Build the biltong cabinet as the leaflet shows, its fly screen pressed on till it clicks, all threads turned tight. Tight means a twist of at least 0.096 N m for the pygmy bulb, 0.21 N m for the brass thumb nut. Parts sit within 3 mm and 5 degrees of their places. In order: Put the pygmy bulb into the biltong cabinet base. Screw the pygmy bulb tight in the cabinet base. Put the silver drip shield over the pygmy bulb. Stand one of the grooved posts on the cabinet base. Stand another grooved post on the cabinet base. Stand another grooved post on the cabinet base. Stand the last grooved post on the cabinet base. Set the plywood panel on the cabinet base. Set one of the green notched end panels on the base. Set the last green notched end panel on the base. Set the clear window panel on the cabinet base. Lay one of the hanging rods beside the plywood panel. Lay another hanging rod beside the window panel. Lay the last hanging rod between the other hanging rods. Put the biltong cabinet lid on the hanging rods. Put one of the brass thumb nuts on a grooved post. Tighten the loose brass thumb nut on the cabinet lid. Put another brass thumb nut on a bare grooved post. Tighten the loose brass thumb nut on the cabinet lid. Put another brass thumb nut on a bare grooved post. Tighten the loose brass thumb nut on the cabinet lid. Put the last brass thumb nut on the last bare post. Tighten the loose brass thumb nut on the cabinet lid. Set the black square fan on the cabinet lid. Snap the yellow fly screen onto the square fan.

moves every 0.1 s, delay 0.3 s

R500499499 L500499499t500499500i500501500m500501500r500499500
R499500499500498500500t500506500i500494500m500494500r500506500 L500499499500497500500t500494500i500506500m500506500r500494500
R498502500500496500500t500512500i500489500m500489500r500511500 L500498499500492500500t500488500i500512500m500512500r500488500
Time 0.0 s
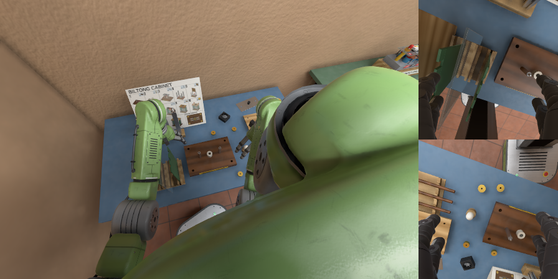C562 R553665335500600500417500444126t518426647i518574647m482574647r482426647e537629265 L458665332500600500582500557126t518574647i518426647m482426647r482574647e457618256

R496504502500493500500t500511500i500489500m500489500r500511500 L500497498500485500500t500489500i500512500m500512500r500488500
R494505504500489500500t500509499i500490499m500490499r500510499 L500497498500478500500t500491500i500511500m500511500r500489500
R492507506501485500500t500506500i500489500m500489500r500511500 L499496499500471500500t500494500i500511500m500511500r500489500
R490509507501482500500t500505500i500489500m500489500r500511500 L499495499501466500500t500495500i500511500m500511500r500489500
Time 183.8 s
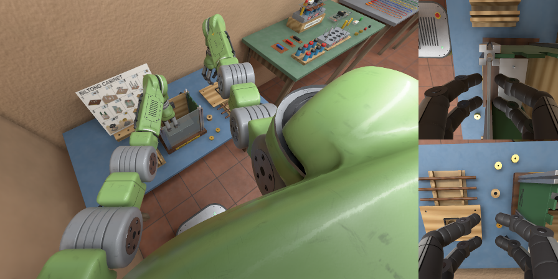C562 R508651425500600500419500442020t518482647i518518646m482517647r482483647e524586348 L455670365501600499444502583016t519516646i518484647m482484647r482516647e456602288

R503505493500505500500 L499493498
R506513488500511500500 L499485498
R511525481500519500500 L500477498
R515533475500526500500 L500472498
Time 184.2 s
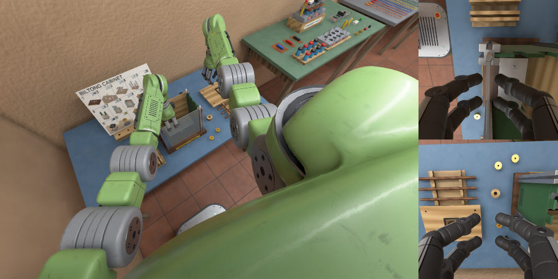C562 R509652425500600500418500442020t518482647i518518646m482517647r482483647e524586348 L455670365501600499444502583016t519516646i518484647m482484647r482516647e456602288

R518542469500533500500 L500472498
R520547468501537500500 L499476497
R521549467500538500500 L499485497500500501500
R521549467500538500500 L499492498501500501500
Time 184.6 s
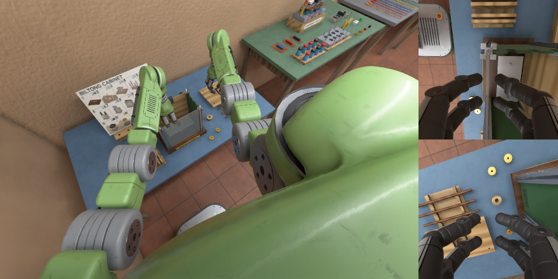C562 R514664417500600500404500471020t518482647i518518646m482517647r482483647e527598341 L455660365501600499444501583016t519516646i518484647m482484647r482516647e456600288

R520549467500539500500 L500497498501500501500
R520548467500538500500
R519545469500536500500
R518541472500533500500
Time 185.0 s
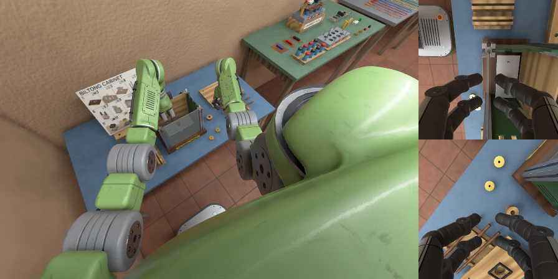C562 R523685404500600500404500527020t518482647i518518646m482517647r482483647e532617328 L455655365500600500444500583016t519516646i518484647m482484647r482516647e456598288

R514534477500527500500
R511526482501521500500
R507517487501515499500
R504509491500509499500
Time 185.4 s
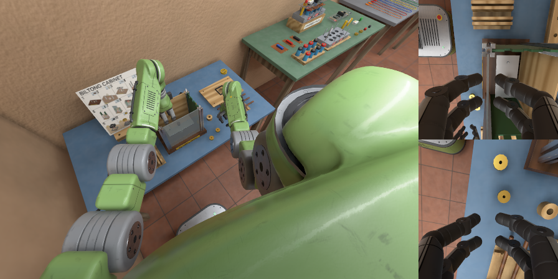C562 R531704392499600500429500570020t518482647i518518646m482517647r482483647e536628316 L455655365500600500444500583016t519516646i518484647m482484647r482516647e456599288

R502503496500504500500
hold
hold
hold
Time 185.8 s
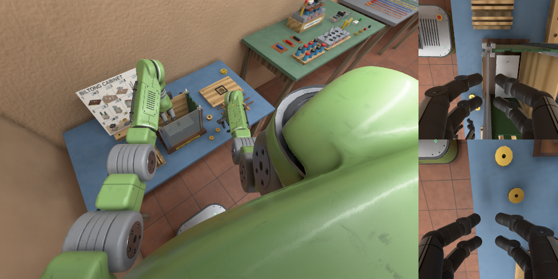C562 R534711387500600500444500583020t518482647i518518646m482517647r482483647e537632312 L455655365500600500444500583016t519516646i518484647m482484647r482516647e456599288

hold
hold
R500499500
hold
R500499500
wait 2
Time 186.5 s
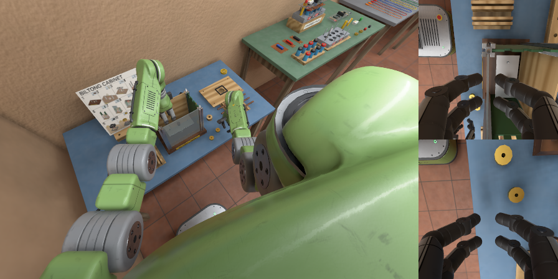C562 R534711388500600500444500583020t518482647i518518646m482517647r482483647e537631312 L455655365500600500444500583016t519516646i518484647m482484647r482516647e456599288

hold
B505496500
B514489500
B525481500
B534475499
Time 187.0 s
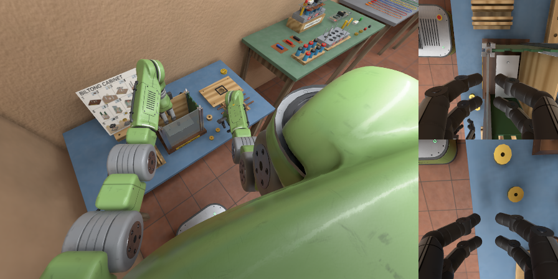C562 R534711388500600500444500583020t518482647i518518646m482517647r482483647e537631312 L455655365500600500444500583016t519516646i518484647m482484647r482516647e456599288

B542470499
B546467499
B548465499
B547466499
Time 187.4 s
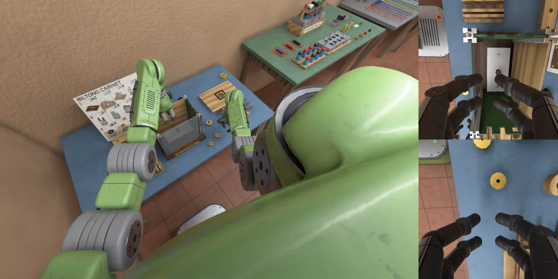C561 R534711390500600501444499583020t518482647i518518646m482517647r482483647e537631312 L455655367500600501444499583016t519516646i518484647m482484647r482516647e456598288

B544468500
B538472500
B531478500
B522485499
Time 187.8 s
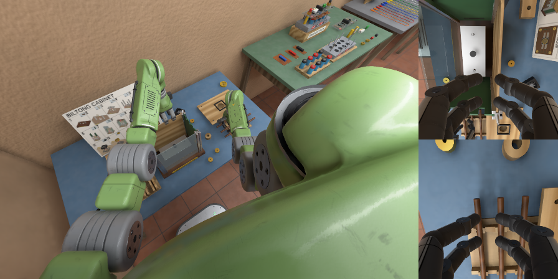C562 R534712387500600500444500583020t518482647i518518646m482517647r482483647e537631308 L455655365500600500444500583016t519516646i518484647m482484647r482516647e456598284

B512492499
hold
hold
hold
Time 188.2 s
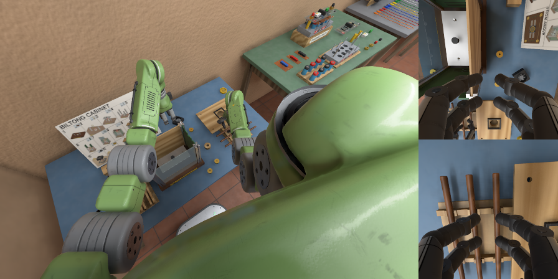C562 R534712386500600500444500583020t518482647i518518646m482517647r482483647e537631308 L455655364500600500444500583016t519516646i518484647m482484647r482516647e456599284

hold
hold
hold
hold
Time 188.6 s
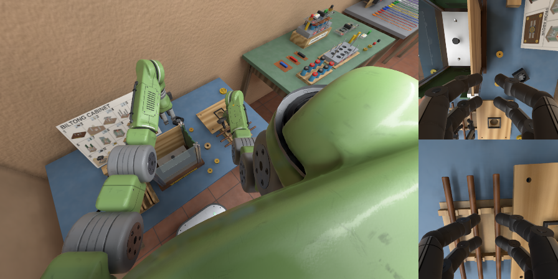C561 R534711388500600500444500583020t518482647i518518646m482517647r482483647e537632313 L455654366500600500444500583016t519516646i518484647m482484647r482516647e456599289

hold
hold
hold
R496504500
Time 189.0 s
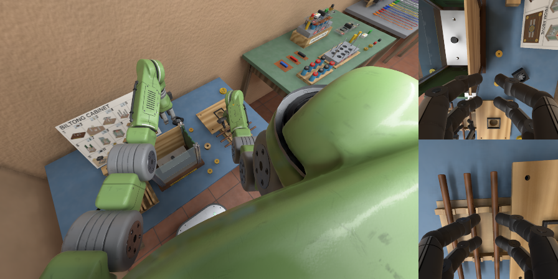C562 R534711388500600500444500583020t518482647i518518646m482517647r482483647e537631312 L455655365500600500444500583016t519516646i518484647m482484647r482516647e456598287

R491510503500499500500
R489515503500498500500
R489517503500498500500
R493518501
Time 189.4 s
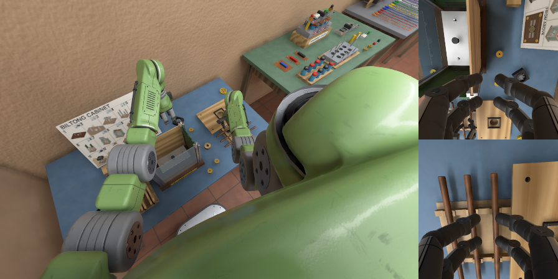C562 R533713389500600500444500583020t518482647i518518646m482517647r482483647e537631313 L455655366500600500444500583016t519516646i518484647m482484647r482516647e456599288

R497516499t500503500i500498500m500497500r500503500
R500512497t500505500i500496500m500495500r500505500
R500508498t500505500i500496500m500495500r500505500
Rt500505500i500496500m500495500r500505500
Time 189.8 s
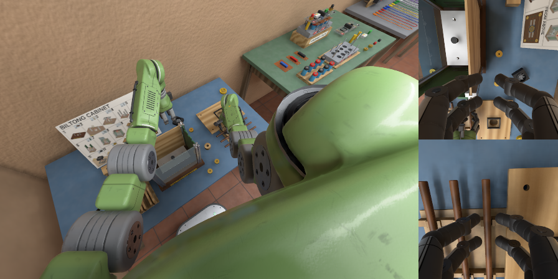C562 R529721389500600499442501581020t518482647i518518646m482517647r482483647e535629317 L455655365500600500444500583016t519516646i518484647m482484647r482516647e456599287

R500500499t500505500i500496500m500495500r500505500
R500499499t500499500i500495500m500500499r500501500
Rt500503499i500496499m500495498r500505498
Rt500507497i500492496m500490496r500510496
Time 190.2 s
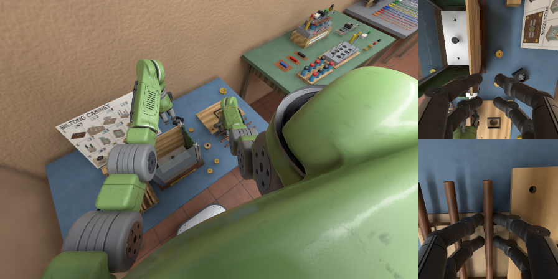C562 R529724390500600500442500581010t518488647i518514647m482513647r482488647e535629319 L455655365500600500444500583016t519516646i518484647m482484647r482516647e456599288

Rt500510496i500490495m500487495r500513494
R500497499 L500497498
R500490499 L498491497
R499481498t500507497r500511495 L495482495
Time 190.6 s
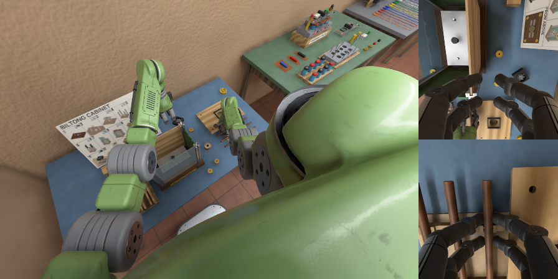C562 R529724390500600500442500581008t518489647i518512646m482512647r482489647e535629319 L455655365500600500444500583016t519516646i518484647m482484647r482516647e456599288

R497469496501500500500i500489496 L489467492
R493457494502500501500 L484455489
R487448491503500502500 L475450485
R481443487504501503500 L466450482
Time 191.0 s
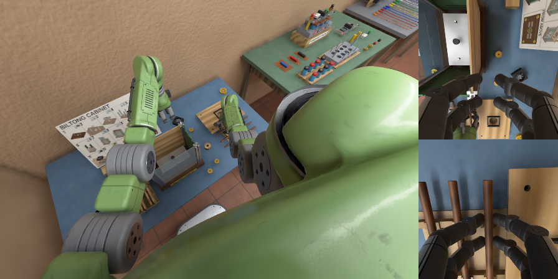C562 R529719389500600500442500581007t518489646i518512646m482512646r482489646e535630317 L453650364500600500444500583016t519516646i518484647m482484647r482516647e456598287

R476442484504501503500 L457454481
R473443483504501503500e497500490 L451459481e477465491
R469446481504501503500e497501495 L447463481e475463491
R466449478504501504500 L447464482
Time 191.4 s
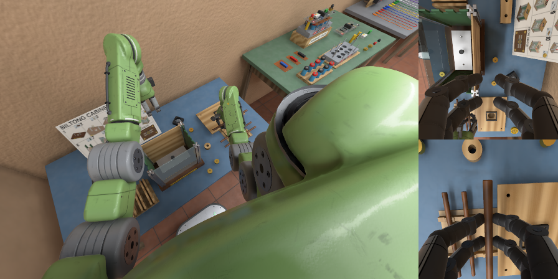C562 R523697386496600506443493582007t518489646i518512646m482512646r482489646e535633307 L442629359500600501444499583016t519516646i518484647m482484647r482516647e451590285

R462454475504501503500 L450468483
R459457473503500503500 L454469484
R456463471 L462475485
R453469469 L469480488
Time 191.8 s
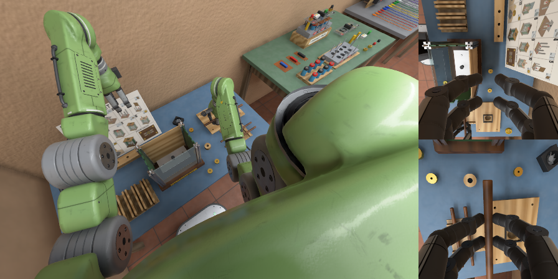C562 R510675378492599512445485582007t518489646i518512646m482512646r482489646e533634298 L420615352500600501444500583016t519516646i518484647m482484647r482516647e441577281

R449477467 L479488492
R447483467 L488492496e492497503
R446492466 L495496498
R446499466
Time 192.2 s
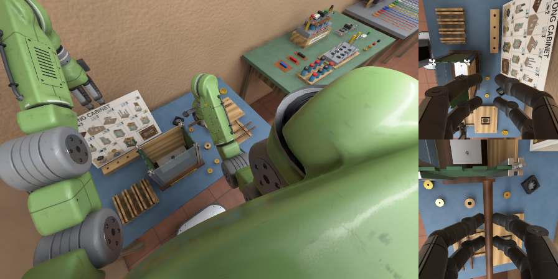C562 R491660366490598515445482581007t518489646i518512646m482512646r482489646e530632294 L405605347500600500444500583016t519516646i518484647m482484647r482516647e433567279

R445503465
R446504466
R449504467
R454503470500500501500
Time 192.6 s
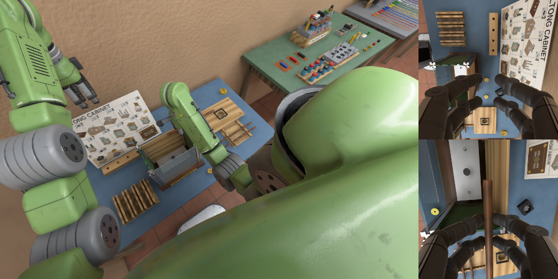C562 R468658352490598514445483581007t518489646i518512646m482512646r482489646e523631292 L403604347500600500444500583016t519516646i518484647m482484647r482516647e432567279

R462503475
R470503480
R481502486
R489500491
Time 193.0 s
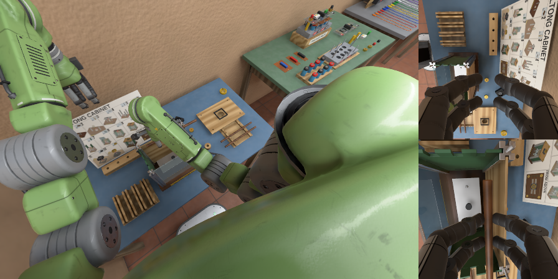C562 R448660338490598514445483582007t518489646i518512646m482512646r482489646e514631291 L403604347500600500444500583016t519516646i518484647m482484647r482516647e432567279

R496499496
hold
R501499499
hold
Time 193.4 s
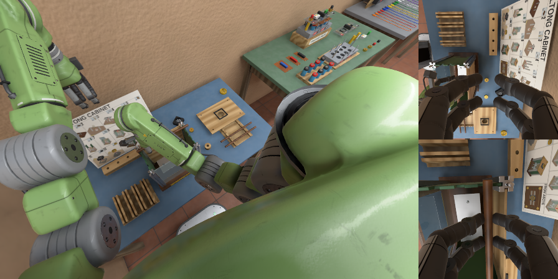C562 R440661333490598514445483582007t518489646i518512646m482512646r482489646e509630290 L403604347500600500444500583016t519516646i518484647m482484647r482516647e432567279

hold
hold
R501500500
L502500500
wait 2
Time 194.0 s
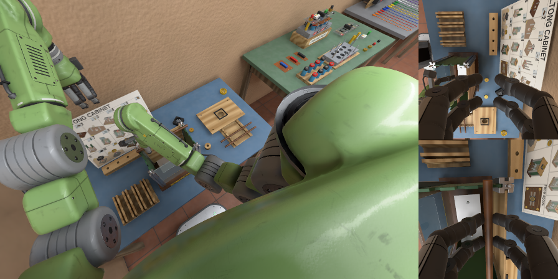C562 R440661333490598514445482582007t518489646i518512646m482512646r482489646e508630290 L403604347500600500444500583016t519516646i518484647m482484647r482516647e432567279

hold
R502504499500499500500
R503509499500498500500
R503511500
R501510499
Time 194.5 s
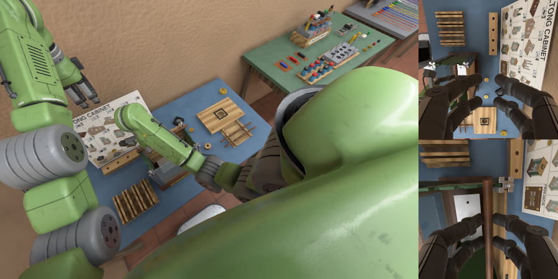C562 R440661333490598514445483582007t518489646i518512646m482512646r482489646e508630290 L403604347500600500444500583016t519516646i518484647m482484647r482516647e432567279

R500508499
R499505498
R498504497
R497504497
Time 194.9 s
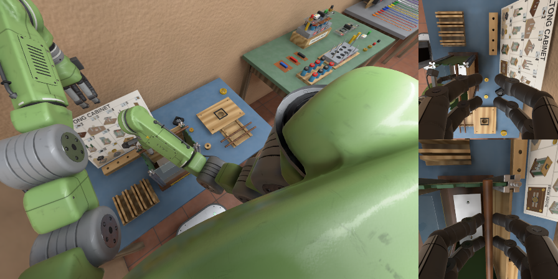C562 R440665333489598514444483581007t518489646i518512646m482512646r482489646e510632290 L403604347500600500444500583016t519516646i518484647m482484647r482516647e432567279

R498506497
R500508498
R501508499
R501507499
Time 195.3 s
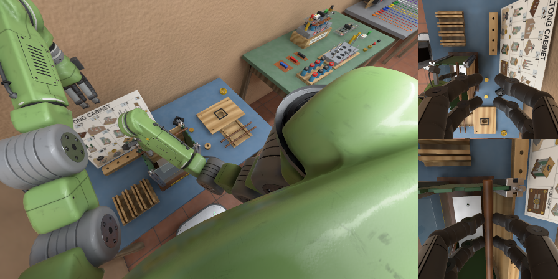C562 R439668333489598514443483581007t518489646i518512646m482512646r482489646e510633289 L403604347500600500444500583016t519516646i518484647m482484647r482516647e432567279

hold
R501501499
hold
hold
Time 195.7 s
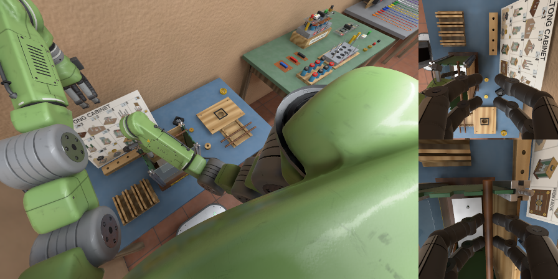C562 R439671332489598514443483581007t518489646i518512646m482512646r482489646e510634289 L403604347500600500444500583016t519516646i518484647m482484647r482516647e432567279

R501499500t500504498i500494498m500494498r500505498
Rt500499500i500499500m500499500r500501500
R501498499i500501500m500501500r500499500
R501497499t500499500i500502500m500502500r500499500
Rt500498500i500502500m500502500r500498500
Rt500497500i500503500m500503500r500498500 L501499498
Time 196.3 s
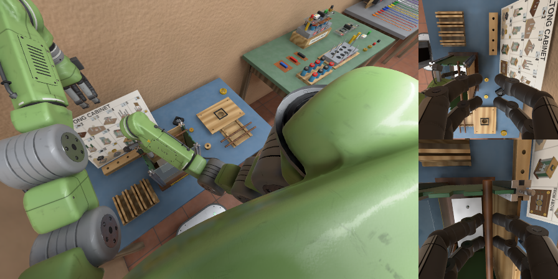C562 R439671333489598514443483581009t518488646i518513646m482513647r482488646e510634289 L403604347500600500444500583016t519516646i518484647m482484647r482516647e432567279

Rr500498500
Rt500498500i500501500m500501500r500498500
R501498499r500498500 Lt500503500i500497500m500497500r500503500
R501492498 Lt500506500i500494500m500494500r500506500
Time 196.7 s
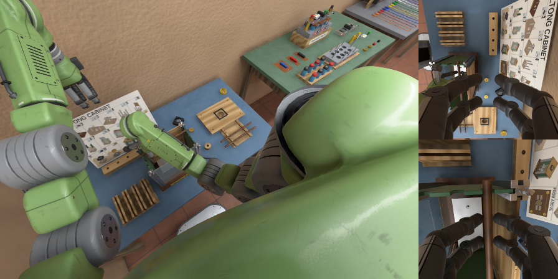C562 R439671333489598514443483581014t518486647i518515647m482515647r482486647e510633289 L403604347500600500444500583016t519516646i518484647m482484647r482516647e432567279

R502483497
R504472495
R506464495t500499500i500501500m500501500r500499500
R513464499
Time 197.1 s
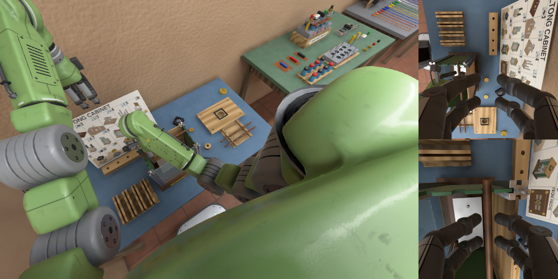C562 R439669332489598514444483581017t518484647i518516647m482516647r482484647e510633289 L403604347500600500444500583024t519520646i518481647m482481647r482519647e432567279

R521470505t500499500r500499500
R533482514499500498500e515485502
R544492522497500497500e522482502
R551500528495500496500e524481503
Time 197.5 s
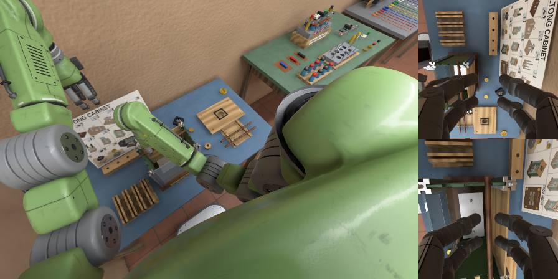C562 R443655332489598514443482581018t518483647i518517647m482517647r482483647e510630289 L403604347500600500444500583028t519522646i518478647m482478647r482522647e432567279

R553506530494500495500e522481504
R553511530494500495500e517486506
R552515528494500495500e514493507
R551519526496500496500
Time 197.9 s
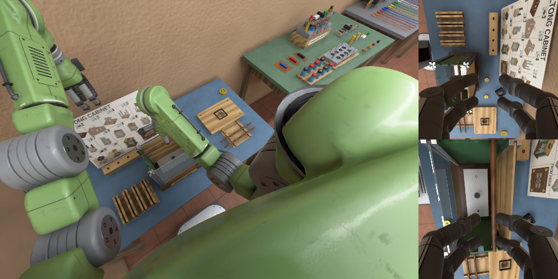C562 R462653342493599509443489581019t518483647i518517647m482517647r482483647e518624290 L403605347500600500444500583028t519522646i518478647m482478647r482522647e432568279

R550524525497500497500
R548530523
R546534522
R543538521
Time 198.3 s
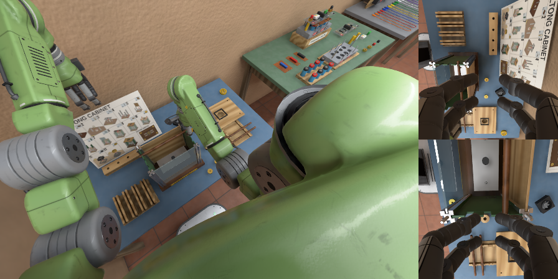C562 R484660354498600501442499582019t518483647i518517647m482517647r482483647e526621292 L403605347500600500444500583028t519522646i518478647m482478647r482522647e432568279

R541541520
R539543519
R539543519
R539543519
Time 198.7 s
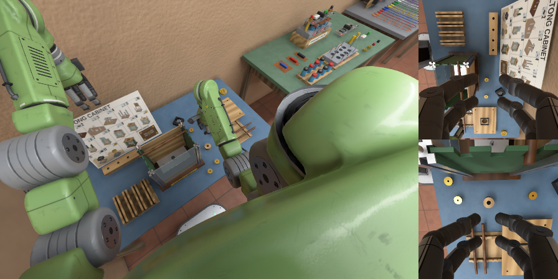C562 R503676364499600499442500582019t518483647i518517647m482517647r482483647e531626293 L403605347500600500444500583028t519522646i518478647m482478647r482522647e432568279

R538542519
R536540517
R533535515
R527529512
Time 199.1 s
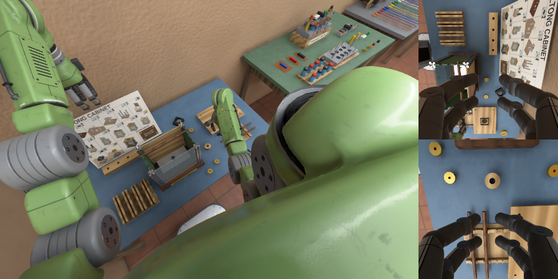C562 R519695372499600499442500582019t518483647i518517647m482517647r482483647e534631296 L403605347500600500444500583028t519522646i518478647m482478647r482522647e432568279

R521522509
R514514506
R508508503
R503503501
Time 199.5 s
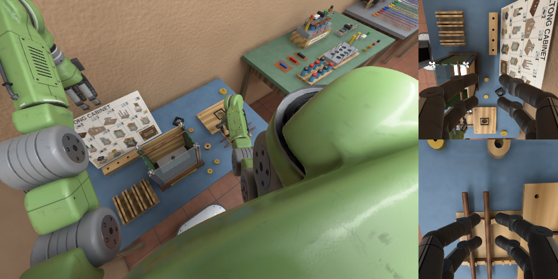C562 R532709378499600499442500582019t518483647i518517647m482517647r482483647e537633302 L403605347500600500444500583028t519522646i518478647m482478647r482522647e431568279

R501500499
hold
hold
hold
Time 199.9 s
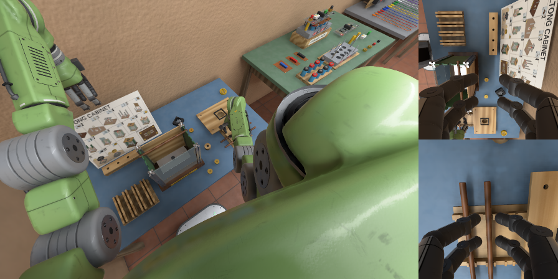C562 R536713380499600500442500582019t518483647i518517647m482517647r482483647e538633304 L403605347500600500444500583028t519522646i518478647m482478647r482522647e432568279

hold
R499499499
L499499497
R499499498
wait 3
R500505499e499506502
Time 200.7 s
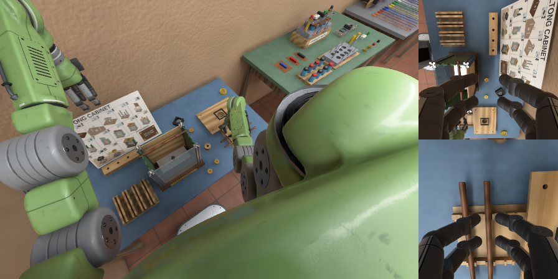C562 R536713380500600500442500582019t518483647i518517647m482517647r482483647e538633304 L403605347500600500444500583028t519522646i518478647m482478647r482522647e431567279

R500511500
R501515500
R501516500500499500500
R500517498 L500500498
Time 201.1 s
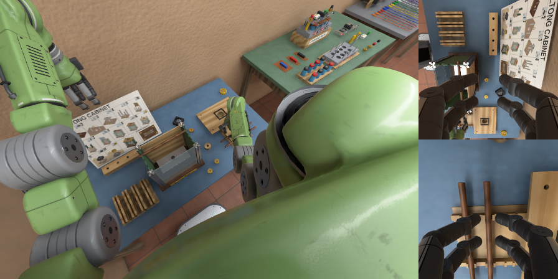C562 R536713380500600500442500582019t518483647i518517647m482517647r482483647e538632304 L403603347500600500444500583028t519522646i518478647m482478647r482522647e431566279

R500515499t500503500i500497500m500496500r500503500
R500512498501500500500t500505500i500495500m500494500r500505500
R500507499t500505500i500495500r500505500
R499503499t500505500i500495500m500494500r500506500
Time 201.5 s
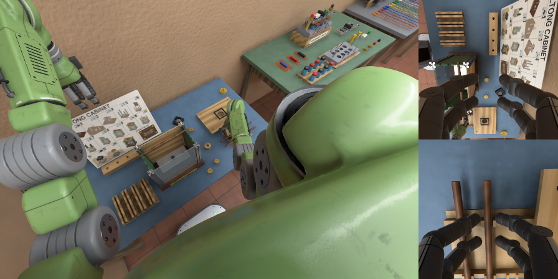C562 R536720380500600499442500581019t518483647i518517647m482517647r482483647e538633307 L403603347500600500444500583028t519522646i518478647m482478647r482522647e431566279

Rt500501500i500495500m500499500r500506500
Rt500502499i500497499m500496499r500503499
Rt500506497i500492496m500491496r500508496
Rt500509496i500488494m500486493r500512494
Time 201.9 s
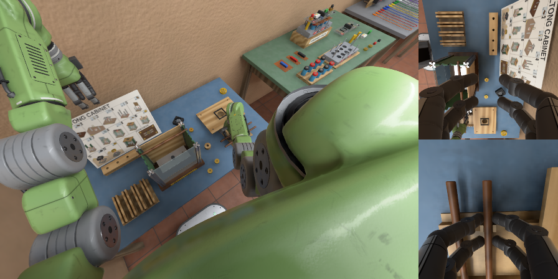C562 R536723381500600500442500581009t518488647i518513647m482512648r482487647e538633308 L403603347500600500444500583028t519522646i518478647m482478647r482522647e431566279

Rm500486494
R500498499m500487495
R500491498m500488495
R500481498
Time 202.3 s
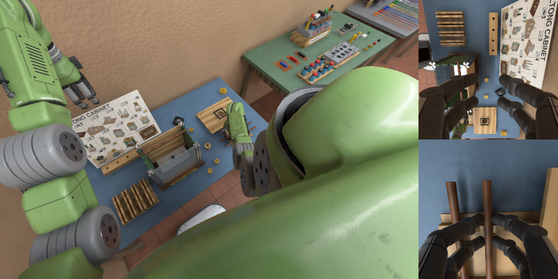C562 R536723380500600500442500581007t518488646i518511646m482511647r482488647e538633308 L403603347500600500444500583028t519522646i518478647m482478647r482522647e431566279

R497467497500500499500
R494456495499500499500
R487448490498500499500
R481443486497501498500
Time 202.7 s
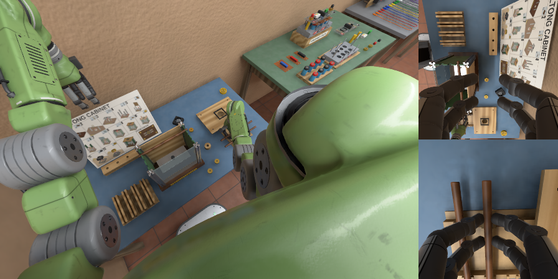C562 R536718380500600500442500581007t518488646i518511646m482511647r482488647e538634306 L403603347500600500444500583028t519522646i518478647m482478647r482522647e431566279

R476442483497501498500
R472444481496500498500
R468447479496500498500
R465450478496501498500
